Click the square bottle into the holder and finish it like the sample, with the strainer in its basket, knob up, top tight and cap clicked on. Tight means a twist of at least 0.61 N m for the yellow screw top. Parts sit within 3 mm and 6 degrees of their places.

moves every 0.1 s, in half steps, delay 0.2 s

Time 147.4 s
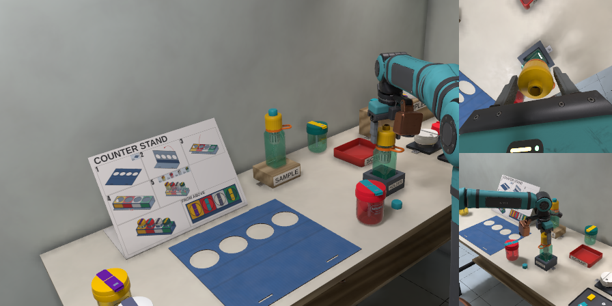C525 R610649566498600506598500522070

R498498496498376500500
R498496498500362500500
R498496498502358500500
R500496498502358500500
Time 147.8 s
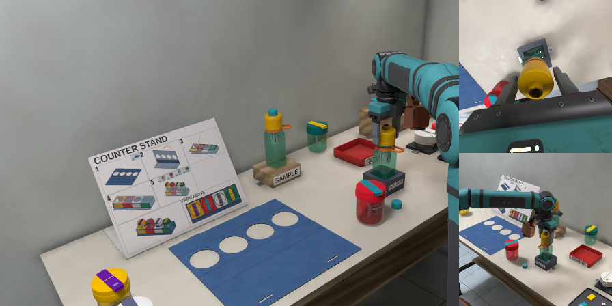C525 R610649565500600500582500557070

R500498496502358500500
R500498496500358500500
R500498496500358500500
R500496496500356500500
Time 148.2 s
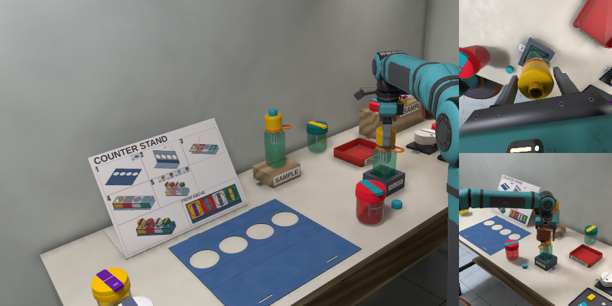C525 R610649566499600500525500597070

R500496498502356500500
R500496498502356502500
R498496498502358502500
R500498496500358500500
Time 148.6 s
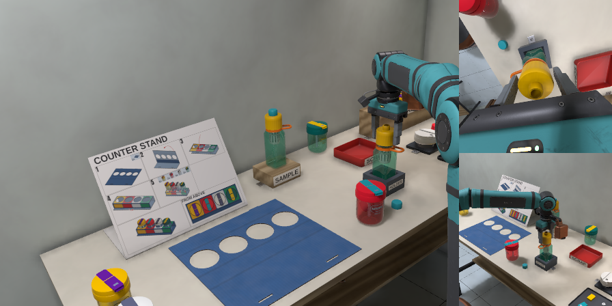C525 R610649565500600499439500579070

R500498496500358500500
R500498496500358500500
R500496498500356502500
R500496498500356502500
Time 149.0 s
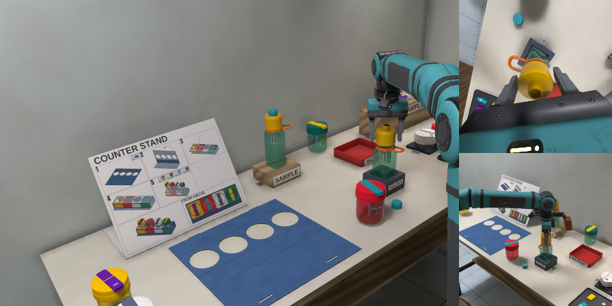C525 R610649565500600499400500510070

R500496498500356502500
R500498498500358500500
R500498498502358500500
R498496498500358500500
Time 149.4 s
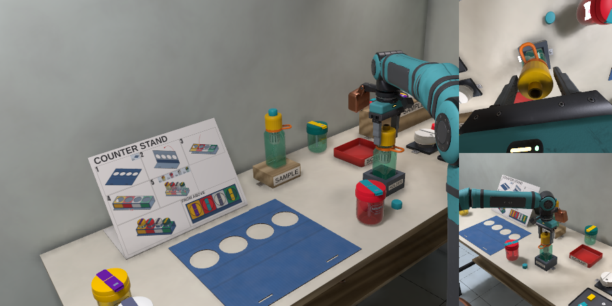C525 R610649565500600499425499434070

R500496496500358502500
R500496498500356500500
R500498498500356500500
R498498498500356500500
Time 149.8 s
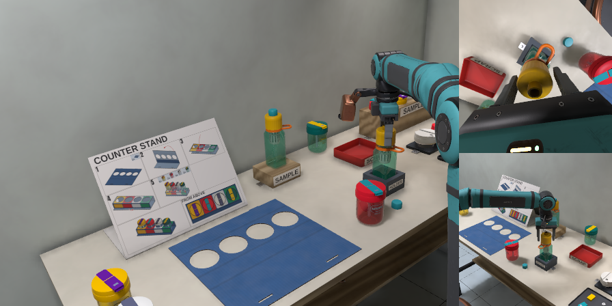C525 R610649565501600500496500400070

R498498498500358500500
R500498498500366500500
R500496498500402500500
hold
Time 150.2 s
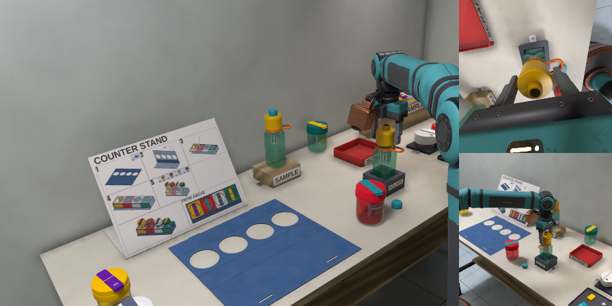C525 R610649565500600500570500429070

hold
hold
hold
hold
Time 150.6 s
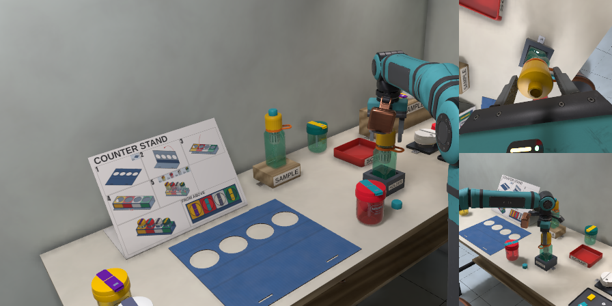C525 R610649566500600501593500464070

R500498496500500500475
hold
hold
hold
R500498498500524500500
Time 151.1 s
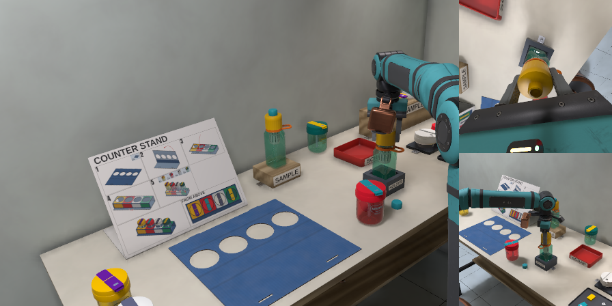C525 R610649565500600500593500464057

R500498498500566500500
R500498496500608500500
R500498496500632500500
R500498496500640500500
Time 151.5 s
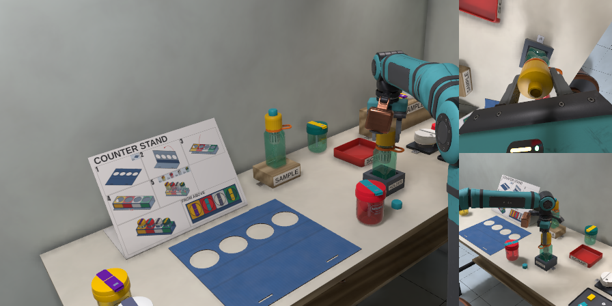C525 R610649566500600500589500454057

R500498496500642500500
R500498496500642500500
R500498496500642500500
R500498496500642500500
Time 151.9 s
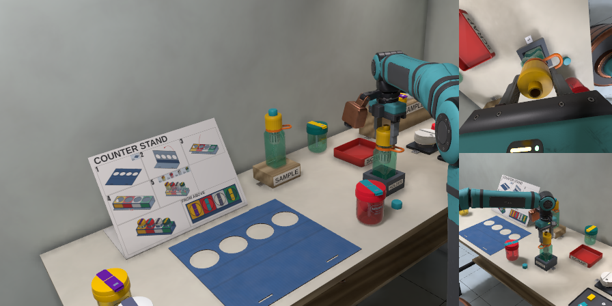C525 R610650566500600500532500405057

R500498496500642500500
R500498496498642500500
R500498496498642500500
R500498494498642500500
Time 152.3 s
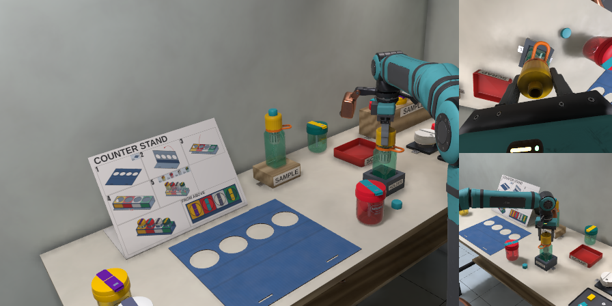C525 R610650566500600500454500411057

R500498494500642500500
R500498494498642500500
R498498494498644500500
R498498494498644500500
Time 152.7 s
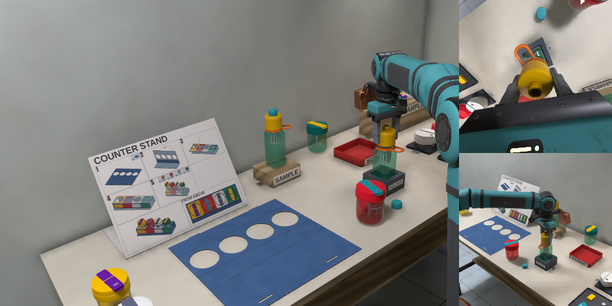C525 R610650566500600500404500472057

R498498494500642500500
R498498494500642500500
R498498494500642500500
R498498494500642500500
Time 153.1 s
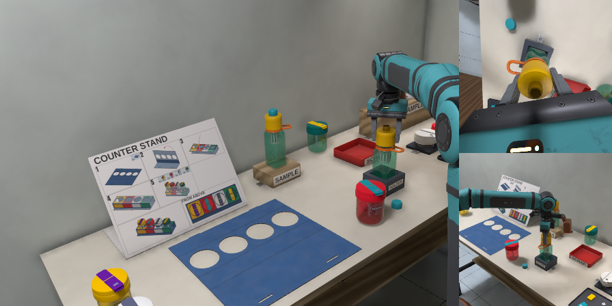C525 R610650566500600500414500551057

R498498496500642500500
R498498496500642500500
R498498496500642500500
R498500496500642500500
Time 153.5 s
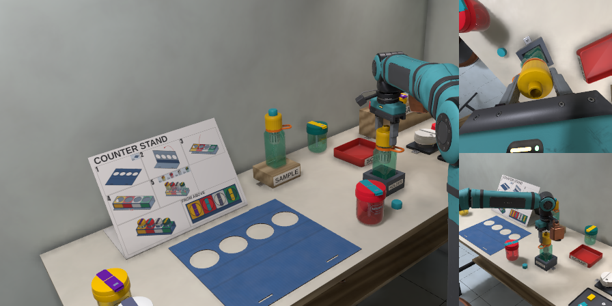C525 R610650566500600500477500597057

R498500496500642500500
R498500496500642500500
R498500496500642500500
R498500496500618500500
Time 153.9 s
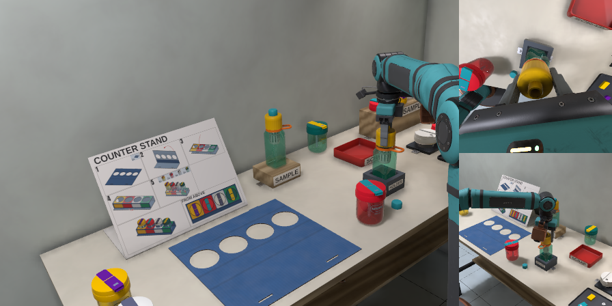C525 R610650566500600500554500584057

R498498496500576500500
hold
hold
hold
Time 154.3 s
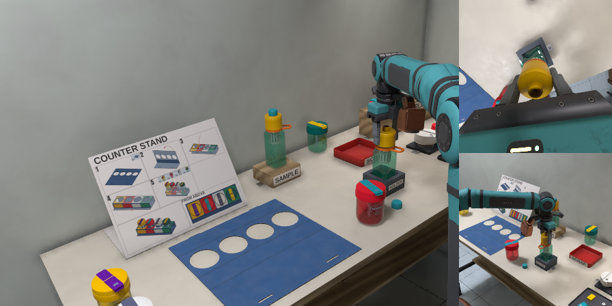C525 R610650565500600500595500530057

hold
R498498496500500500511
hold
hold
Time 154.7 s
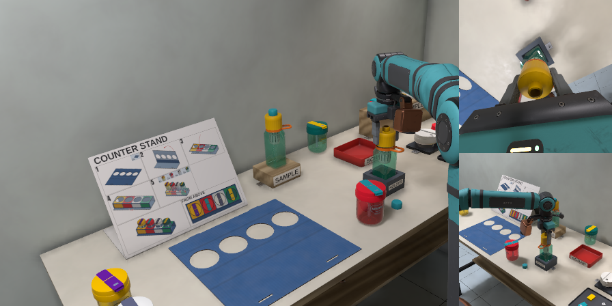C525 R610650565500600500597500526057

R500498498
R500498498500492500500
R500498498500456500500
R500496498500414500500
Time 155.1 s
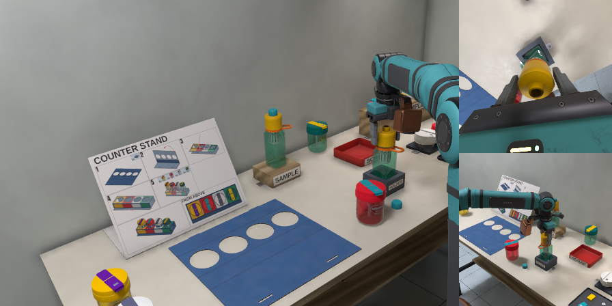C525 R610650565500600500597500526068

R500496498500380500500
R500496498500366500500
R498498496500362500500
R498498496502362500500
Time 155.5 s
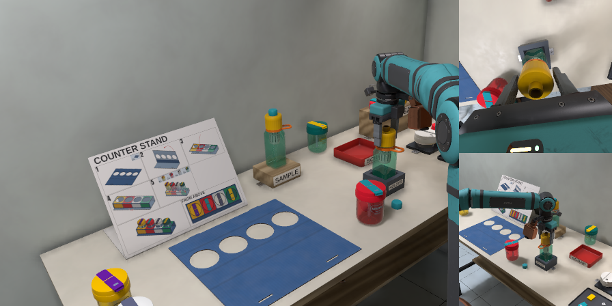C525 R610650566500600500575500567068

R498498496502362500500
R500496498502362500500
R500496498500362500500
R500496498500362500500
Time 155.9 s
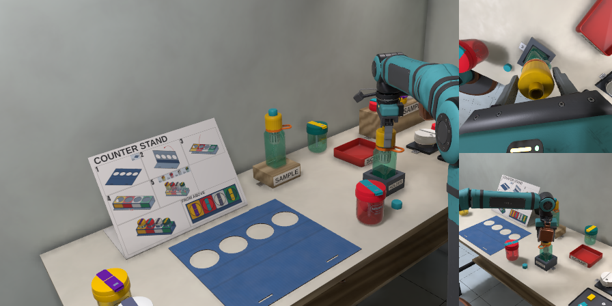C525 R610651565499600500506500600068

R500496496500362500500
R500496496500364502500
R500496496502364502500
R500498498502362502500
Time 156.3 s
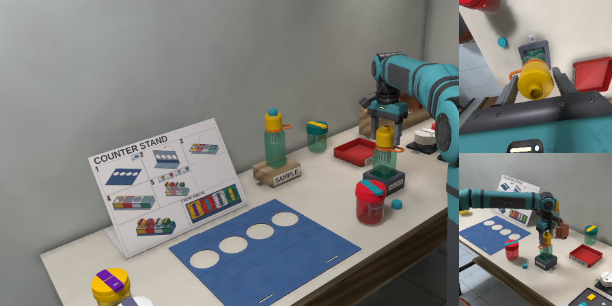C525 R610650565500600499433500575068

R500498498502362500500
R500498498500362500500
R500498498500362500500
R500496498500370500500
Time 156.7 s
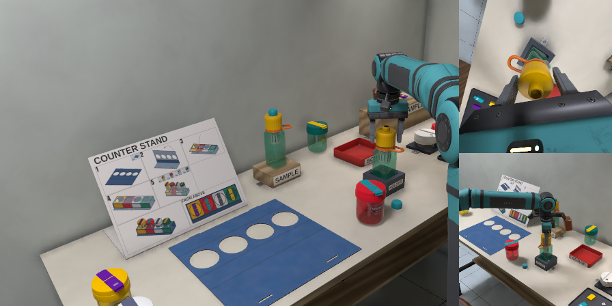C525 R610650565500600499400500506068

R500496496500406500500
R498496496500448500500
hold
hold
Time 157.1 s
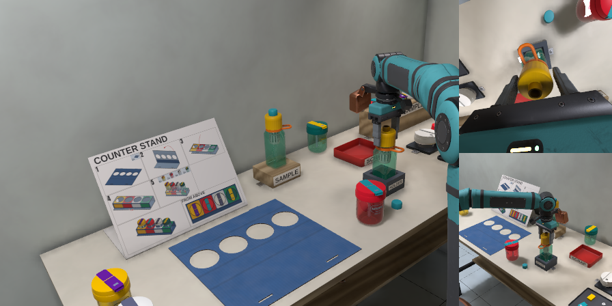C525 R610650565501600499418500443068

hold
hold
R500496498500500502477
hold
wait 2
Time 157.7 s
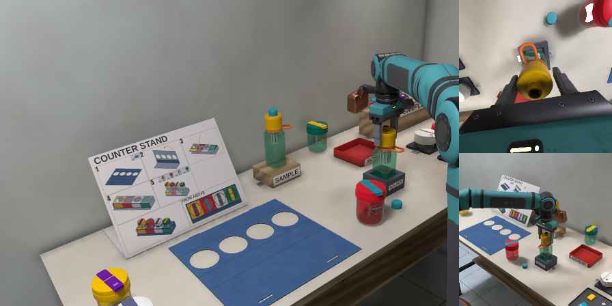C525 R610650565500600499421500439068

R498498496502524500500
R498498496500566500500
R498498496500606500500
R498498496500628500500
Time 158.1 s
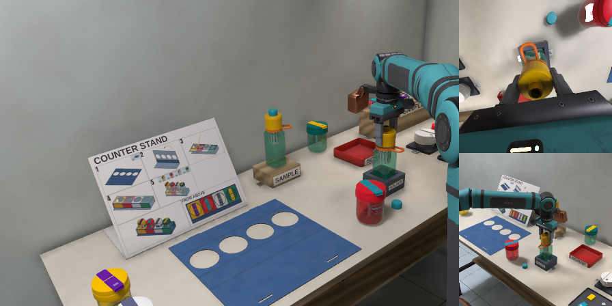C525 R610650565500600499419499441057

R498498496500636498500
R498498496500638498500
R500498496500640498500
R500498496500640498500
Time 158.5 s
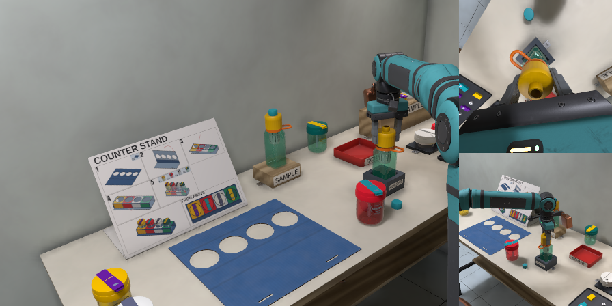C525 R610650565499600499400499500057

R500498496500640498500
R500498496498638498500
R500498496498638500500
R500498496498638500500
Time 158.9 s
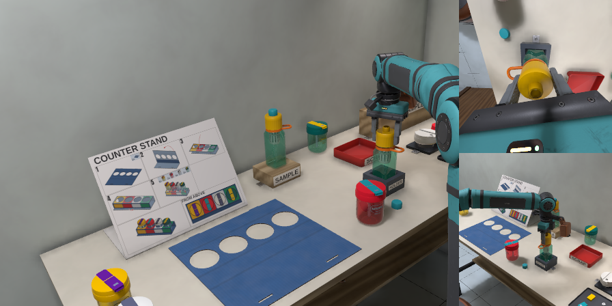C525 R610651566499600500430499571057

R500498496498638500500
R500498496498638500500
R500498496498638500500
R500498496498638500500
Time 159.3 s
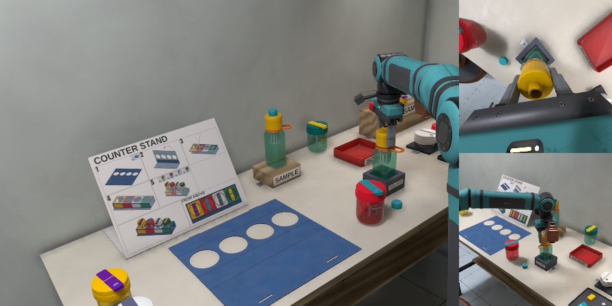C525 R610651566499600501500499600057

R500498496498638500500
R500498496498638500500
R500498496498616500500
R498496496498574502500
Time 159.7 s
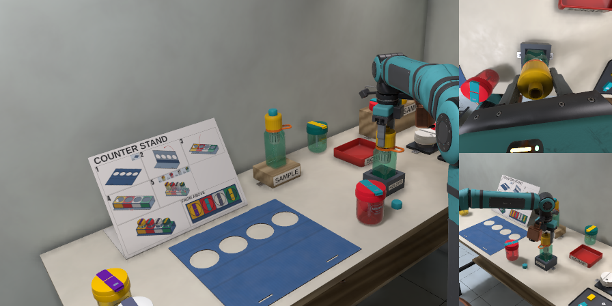C525 R610651566500600501563499577057

hold
hold
hold
hold
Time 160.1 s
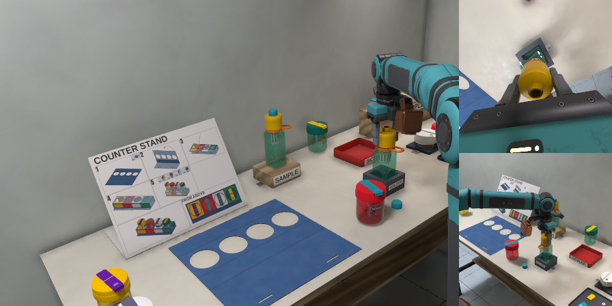C525 R610651566500600501596499527057

R500496494498500502511
hold
hold
hold
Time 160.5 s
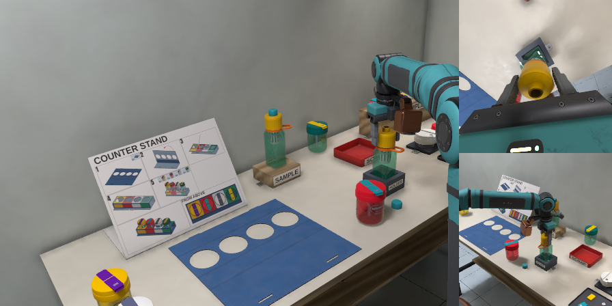C525 R610651565500600501596500526068

R498498498500492500500
R498498498500456500500
R498498498500412500500
R500498498500380500500
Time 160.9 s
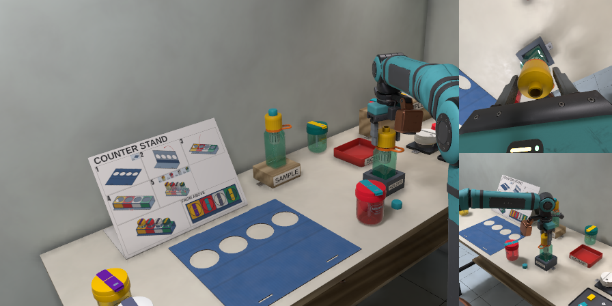C525 R610651565500600500596500529068

R500498498502364500500
R500496496502360500500
R498496496502360500500
R498496496500360500500
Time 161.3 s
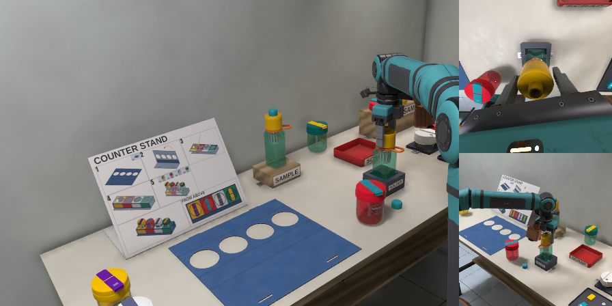C525 R610651566499600500559500581068

R498498498500360500500
R500498498500358500500
R500496498502360500500
R500496496502360500500
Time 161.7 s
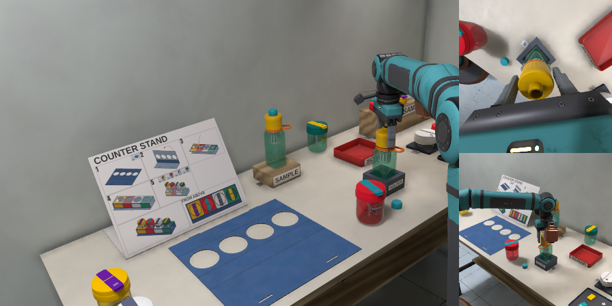C525 R610651565499600499483501599068

R500496496502360500500
R500498496502360500500
R500498498500360502500
R500496498500360502500
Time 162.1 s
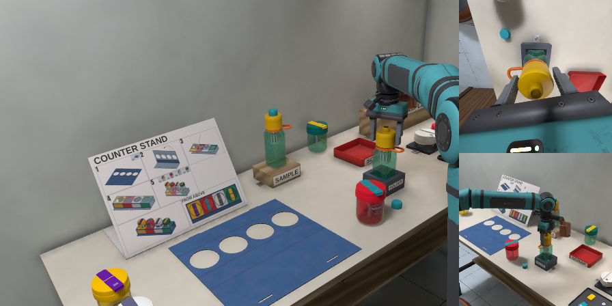C525 R610651565500600499418500557068

R500496498500358502500
R500496498500358500500
R500496496502360500500
R500498498500360500500
